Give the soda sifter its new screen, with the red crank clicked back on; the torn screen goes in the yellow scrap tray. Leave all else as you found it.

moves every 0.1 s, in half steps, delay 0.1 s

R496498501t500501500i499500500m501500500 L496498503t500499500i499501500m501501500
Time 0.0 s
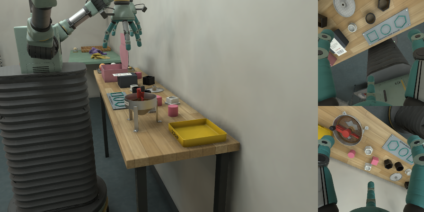C518 R467526518500600500470500595142t500418647i571541647m429541647e413470472 L461518604500600500530500405142t500582647i571459647m429459647e417475656

R501504496500506500500t500509500i492496500m508496500 Lt500491500i492505500m508505500
R508516487500516500500t500512500i490494500m510494500 Lt500488500i490506500m510506500
R517526477500526500500t500511500i491494500m509494500 Lt500489500i490505500m510505500
R520534471500532500500t500508499i491495499m509495499 Lt500492500i490505500m510505500
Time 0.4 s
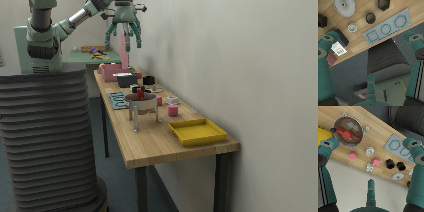C518 R468527517500600500475500597127t500428647i562536647m438536647e413471471 L461518604500600500530500405128t500572647i562464647m438464647e417475656

R521536468500534500500t500506500i491495500m509495500 Lt500494500i490505500m510505500
R521536468500534500500t500505500i491495500m509495500 Lt500495500i491506500m509506500
R522536470500534500500t500506500i490494500m510494500 Lt500495500i491506500m509506500
R520536471500536500500t500507500i490494500m510494500 Lt500493500i490506500m510506500
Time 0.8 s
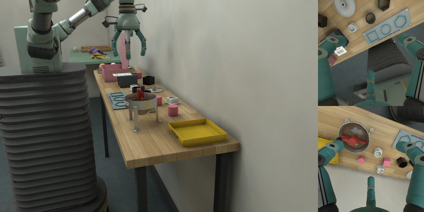C518 R472534511500600500495500600106t500436647i551530647m449530647e415475469 L461518604500600500530500405105t500564647i551471647m449471647e417475656

R522536470500536498500t500508500i490494500m510494500 Lt500492500i490506500m510506500
R522536470498534498500t500508500i490494500m510494500 Lt500491500i490506500m510506500
R522536470498534500500t500508500i490494500m510494500 Lt500492500i490506500m510506500
R521536468500534500500t500508500i490494500m510494500 Lt500492500i489506500m511506500
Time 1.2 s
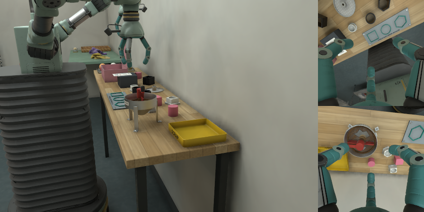C518 R476541506500600500517500599080t500446647i539523647m461523647e417479467 L461518604500600500530500405080t500554647i539478647m461478647e417475656

R518532473500534500500t500508500i495497500m505497500 Lt500492500i489506500m511506500
R515526477500532498500t500512500i496498500m504498500e513526492 Lt500489500i489506500m511506500
R511522482500530498500t500512500 Lt500488500i495503500m505503500
R510524484500528500500t500505499i491495498m509495498 Lt500487500i496503500m504503500
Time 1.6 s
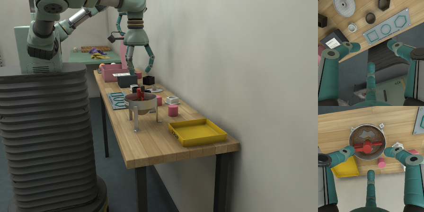C518 R480547501500600500537500593061t500458647i532519647m468519647e419483466 L461518604500600500530500405053t500542647i527485647m473485647e417475656

R508530487500524500500t500515495i478487491m522487491 Lt500487500
R505536491500522500500t500502500i501500500m499500500 Lt500491497i486508495m514508495
R503530493 Lt500496500i499500500m501500500
R500516498500508500500i512507504m488507504 Lt500499500
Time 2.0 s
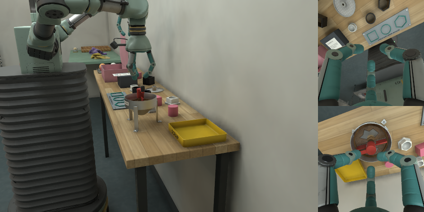C518 R482553498500600500550500586039t500468645i522513644m478513644e420487464 L461518604500600500530500405031t500528646i519489645m481489645e417475656

L496498501
hold
hold
hold
hold
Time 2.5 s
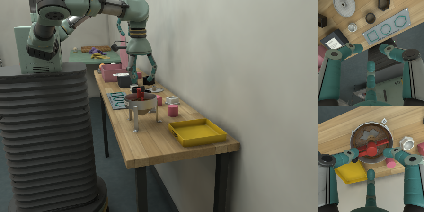C518 R482555498500600500552500585054t500465647i531517647m469517647e421488464 L461518604500600500530500405039t500528646i524486647m476486647e417475656

R494496501 L496496503
R494494501 L494496503
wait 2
R496496503
hold
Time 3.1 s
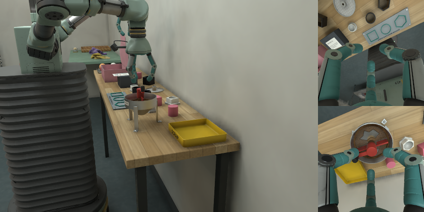C518 R482554498500600500552500585054t500465647i531517647m469517647e420488464 L461517604500600500530500405039t500528646i524486647m476486647e417475656

hold
R496512503t500505500i496498500m504498500
R496528503
R498542502498500498500t500505500i496498500m504498500
R498544502t500505500i496497500m504497500 L496498501
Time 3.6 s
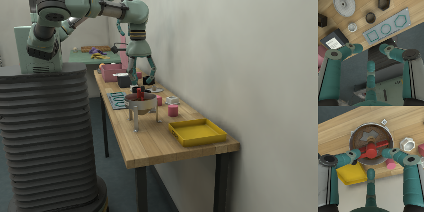C518 R482558498500600500552500585047t500469647i528516647m472516647e421489463 L461517604500600500530500405039t500528646i524486647m476486647e417475656

R498540502t500505500i496497500m504497500
R496532503t500505500i496497500m504498500
R496526501t500505500i495498500m505498500
R496522501t500505500i495498500m505498500
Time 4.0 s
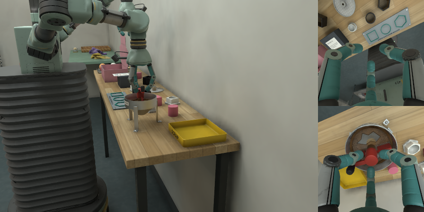C518 R482565498500600499552500585036t500475647i523513647m477513647e422492463 L461518604500600500530500405039t500528646i524486647m476486647e417475656

R496516501t500505500i495498500m504497500
Rt500505500i496497500m504497500
Rt500505500i496497500m504497500
Rt500501500i495497500m501500500
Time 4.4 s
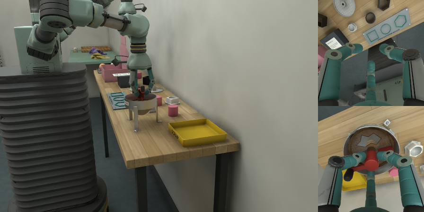C518 R482568498500600499552500585025t500481647i518510647m481510647e423494462 L461518604500600500530500405039t500528646i524486647m476486647e417475656

Rt500513494i484491491m517491491
Rt500525485i469482477m532482477
Rt500528483i467481473m534480473
R498494502t500523486i471484478m530483478
R498490502t500522487i472484479m530485479
R498484502
R498478502t500526484i468482475m533483475
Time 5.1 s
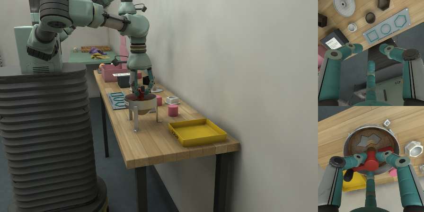C518 R482568498500600500552500585020t500483646i516509646m483509646e423494462 L461518604500600500530500405039t500528646i524486647m476486647e417475656

R498472502t500528481i465480470m536481470
R498464502t500531479i462479466m539479466
R496472501i461479465
Rt500531478i461479464m539478465
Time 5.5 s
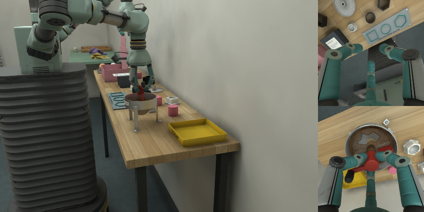C518 R482564498501600499552500585020t500484645i516508646m483509646e422492463 L461517604500600500530500405039t500528646i524486647m476486647e417475657

R498492500t500529481i463480468m537479469
Rt500524486i468483476m532482477
Rt500522488i470484478m530483479
hold
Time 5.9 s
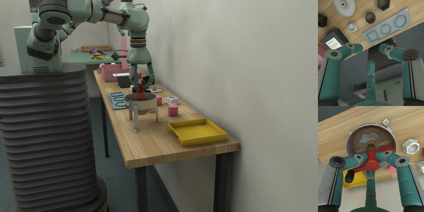C518 R482563498500600500552500585020t500484645i516509646m483509646e422491463 L461518604500600500530500405039t500528646i524486647m476486647e417475656

Rt500520489i472486480m528485481
R498494500t500517491i476488484m524487485
R498486500t500515493i478490487m521489488
R496466503t500513494i480491489m519490490
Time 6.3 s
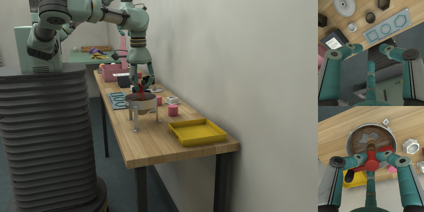C518 R482563498500600500552500585020t500483646i516509646m483509646e422491463 L461518604500600500530500405039t500528646i524486647m476486647e417475656

R497444505t500512495i482492490m517491491e497480509
R494426513500500502500t500511495i483493491m516492492
R492420528t500510495i484493492
R487434557i484494492m515493492
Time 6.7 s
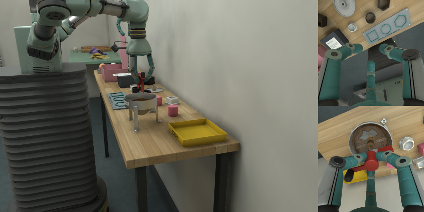C518 R482554499500600500552500585021t500483646i516509646m483510646e421488464 L461517604500600500530500405039t500528646i524486647m476486647e417475656

R481456584i485494492
R478476603t500509496m514493493
R477486607
R481490594t500509496m515492492
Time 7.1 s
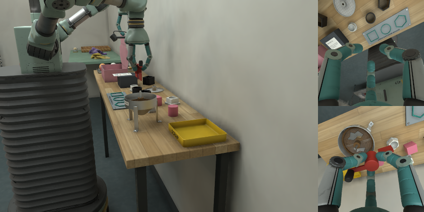C518 R480547511500600499552501585022t500483646i516510646m482510646e423480470 L461517604500600500530500405039t500528646i524486647m476486647e417475656

R483492574t500511495i483492491m517491491
R489494544t500512494i481491490m519490490
hold
hold
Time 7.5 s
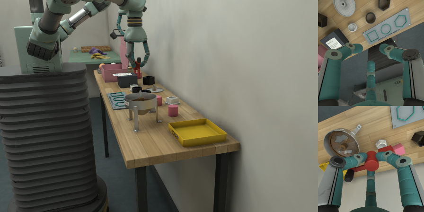C518 R477545526500600499552501585021t500483646i516510646m483510646e427476477 L461518604500600500530500405039t500528646i524486647m476486647e417475656

hold
hold
hold
B500494497
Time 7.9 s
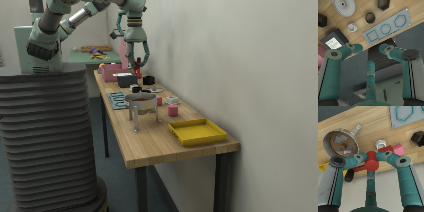C518 R477546526499600500552500585021t500483646i516510646m483510646e427476477 L461517604500600500530500405039t500528646i524486647m476486647e417475656

B501482491
R497498496 B502470485
Re506506499 B502459479
B502451475
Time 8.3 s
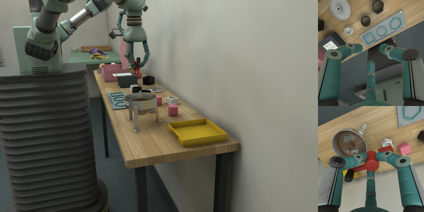C518 R478545515500600499554501584021t500483646i516510646m483510646e427476469 L464517594500600499528499404039t500528646i524486647m476486647e421475648

R499500492502500500500 B502445472
B502444472
B502445472
B501450474
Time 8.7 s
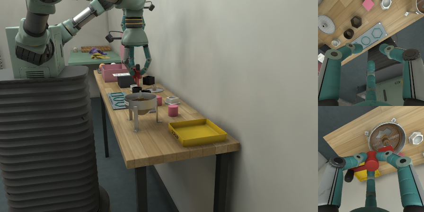C518 R480546481500600500561500579021t500483646i516510646m483510646e425477441 L473518560500600500519501402039t500528646i524486647m476486647e433475621

B501457478
B501466483
B501477488
B501490494
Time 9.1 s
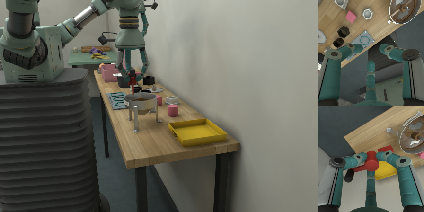C518 R479546459500600501566500576021t500483646i516510646m483510646e422476419 L476517538500600501514501401039t500528646i524486647m476486647e441475599

B502493496
B504486493
Ri481492490m519491490 B507473486
B509461480
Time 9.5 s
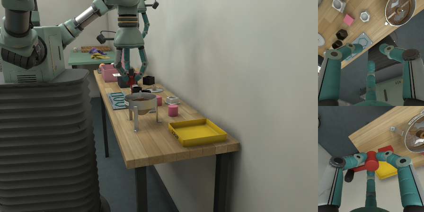C518 R478544453500600499567501574021t500483646i516510646m483510646e421476413 L478517533500600499512499401039t500528646i524486647m476486647e444475593

B510452475
B511446473
B512444471
B512446472
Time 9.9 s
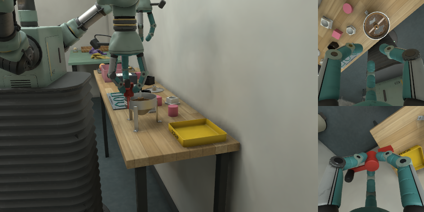C518 R480546421500600501573500569021t500483646i516510646m483510646e419477391 L485518500500600501504501400039t500528646i524486647m476486647e454475567

B511450474
B510456477
B508465481
B506476487
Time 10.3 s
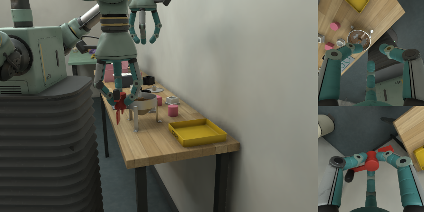C518 R478546394500600500578500563021t500483646i516510646m483510646e415476366 L489518472500600500497500400039t500528646i524486647m476486647e464475540

B503488494
hold
hold
hold
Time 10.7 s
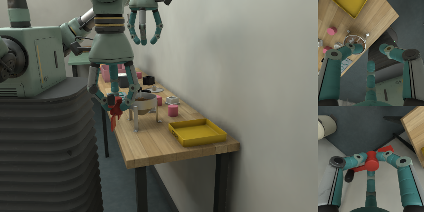C518 R477545388500600500579500562021t500483646i516510646m483510646e413476359 L490517467500600500495500400039t500528646i524486647m476486647e467475532

hold
hold
hold
hold
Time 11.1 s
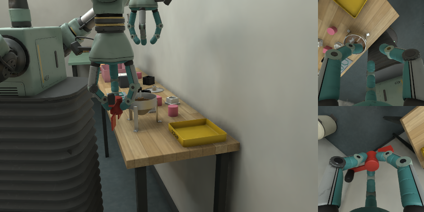C518 R477546387500600500579500562021t500483646i516510646m483510646e413477359 L490518466500600500495500400039t500528646i524486647m476486647e466475531

hold
R497496507 L492518528500504500500
L487542545500510500500
R498498500 L484568567500516500500
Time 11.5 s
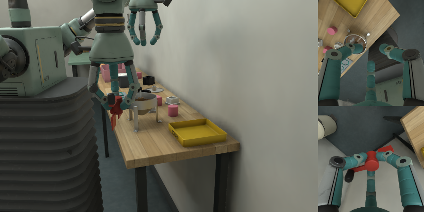C518 R477546388500600500579500562021t500483646i516510646m483510646e413477359 L489519468500600501494501400039t500528646i524486647m476486647e467476532

L480582580498518500500
L480592590498520500500
L478594593498522500500
L478594593500524500500
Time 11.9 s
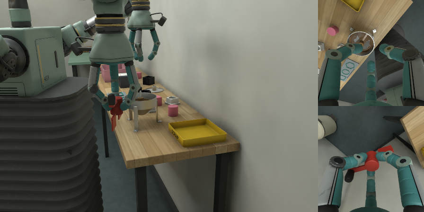C518 R477546388500600500579500562021t500483646i516510646m483510646e413477359 L486534482500600500482500402039t500528646i524486647m476486647e472484548

L477594587500524500500
Rt500511495i480493489m520491489 L481596570500518500500
L486598553500510500500
L491600534
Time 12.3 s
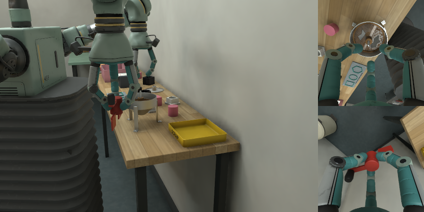C518 R477546388500600500579500562021t500483646i516510646m483510646e413477359 L483552496500600499470500405039t500528646i524486647m476486647e473496565

L495598519
L495584509e515566504
L496566503
L498550502
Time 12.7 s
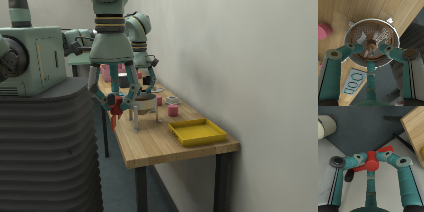C518 R477546388500600500579500562021t500483646i516510646m483510646e413477359 L482568499500600500469500405039t500528646i524486647m476486647e475507569

L498540502
L498526502
hold
hold
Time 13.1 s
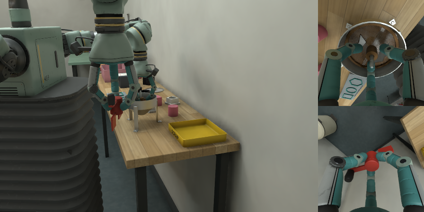C518 R477546388500600500579500562021t500483646i516510646m483510646e413477359 L482575499500600500469500405039t500528646i524486647m476486647e476513569

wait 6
Lt500492500i492505500m508505500
Lt500488500i489506500m511506500
Lt500493500i495503499m505503499
Lt500495498i493504496m507504496
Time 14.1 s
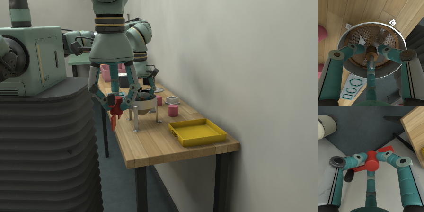C518 R477546388500600500579500562021t500483646i516510646m483510646e413477359 L482575499500600500469500405026t500521647i518490647m482490647e477514569

Lt500492495i488507493m512507493
Lt500486493i482510490m518510490
L498484500
L498462500i484509491
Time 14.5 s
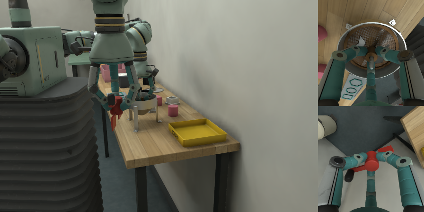C518 R477546388500600500579500562021t500483646i516510646m483510646e413477359 L482576499500600500469500405018t500518645i514492645m485491645e477514569

L498436500m516510491
L498418500
L502408498
L511402492
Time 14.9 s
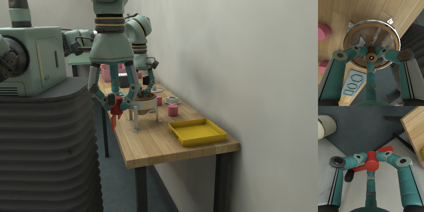C518 R477546388500600500579500562021t500483646i516510646m483510646e413477359 L482567499500600500469500405018t500518645i514492645m486491645e475508569

L535418478
L566452459
L594488440
L607510432
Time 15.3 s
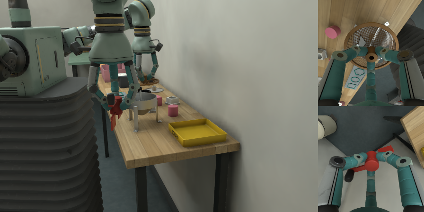C518 R477546388500600500579500562021t500483646i516510646m483510646e413477359 L488553495500600500469500405018t500518645i514492645m486491645e474498564

L610522430
Rt499510496i481492490m521492489 L607532432m516511491
L603546435
L597562438
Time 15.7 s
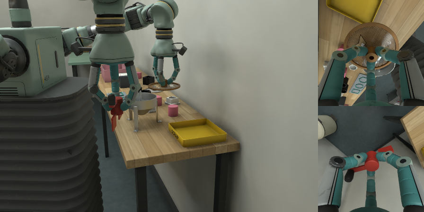C518 R477546387500600500579500562021t500483646i516510646m483510646e413477359 L508556483499600500469500405018t500518645i514492645m486491646e478499547

L592572443
L583580448
L570580456
L553578465
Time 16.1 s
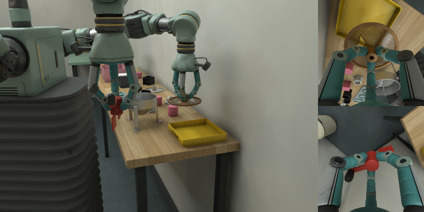C518 R477546388500600500579500562021t500483646i516510646m483510646e413477359 L525568472499600500469500405018t500518646i513492645m485492646e480508527

L537574478
L520570489
L508556497
L500534500
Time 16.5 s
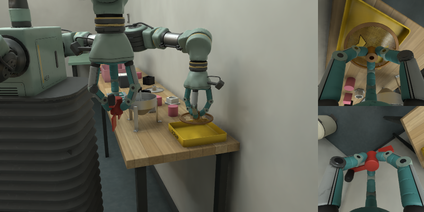C518 R477546387500600500579500562021t500483646i516510646m483510646e413477359 L533581467499600500469500405018t500518646i513492645m485492646e479520513

hold
Li485508492m515512491
hold
hold
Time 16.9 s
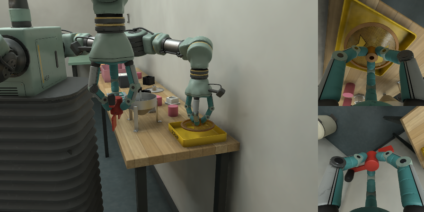C518 R477546388500600500579500562021t500483646i516510646m483510646e413477359 L534586466500600500469500405018t500518646i513492645m485492646e478523511

hold
hold
L493496505
Lt500486493i487509492m517511490
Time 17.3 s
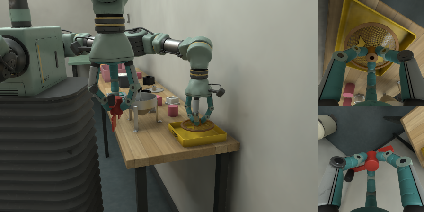C518 R477546388500600500579500562021t500483646i516510646m483510646e413477359 L534586466500600500469500405018t500518646i513492645m485492646e479523511

hold
hold
hold
L495514505
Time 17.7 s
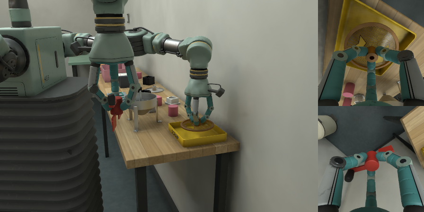C518 R477546388500600500579500562021t500483646i516510646m483510646e413477359 L534586466500600500469500405018t500518646i513493645m485492646e479522512

L495530507502500500500
L495542509
Rt499510495i481493490m520490489 L495540507
L495534507
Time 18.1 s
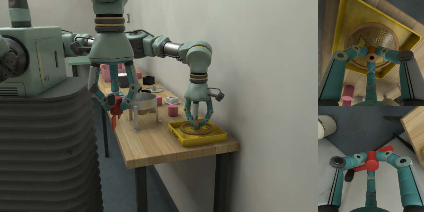C518 R477546388500600500579500562021t500483646i516510646m483510646e413477359 L534590467500600500469500405018t500518646i513493645m485492646e479525512

L495526505
L495514505
hold
hold
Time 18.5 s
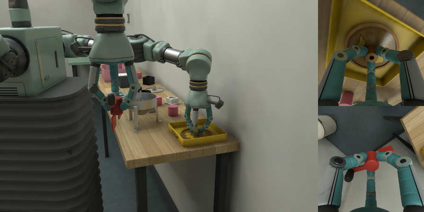C518 R477546388500600500579500562021t500483646i516510646m483510646e413477359 L533596467500600501469501405018t500518646i513493645m485492646e479528512

hold
L496498503t500490495i490507494m512509493
L496496503t500496498i496502498m504503498
L494494503t500501500i501500500m499500500
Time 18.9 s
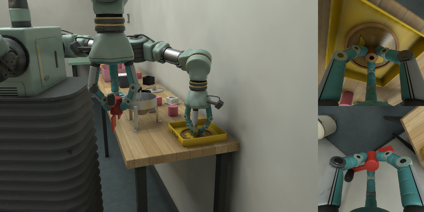C518 R477546388500600500579500562021t500483646i516510646m483510646e413477359 L533596467500600501469501405018t500518646i514493645m485492646e479528512

L494486503t500502500i502499500m498499500
L495462505t500503500i502499500m497498500
L495432507t500504500i503498500m497498500
L491402520t500507500i507496500m493496500
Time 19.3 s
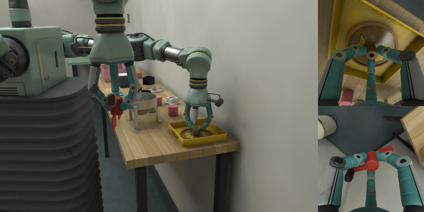C518 R477546388500600500579500562021t500483646i516510646m483510646e413477359 L533593467500600501469501405024t500522646i516491645m482491646e479527512

L486390539498500500500t500505501i507496501
L479408574i506496501m496497500e516442601
L472440606
L468472627t500501500
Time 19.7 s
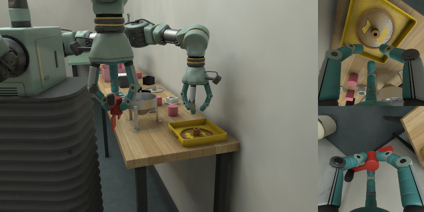C518 R477546387500600500579500562021t500483646i516510646m483510646e413477359 L531576475500600500469500405038t500527647i523487646m476487646e481515522

L467488633
Rt499510495m521491488 L465496633
L465498633
L465498633
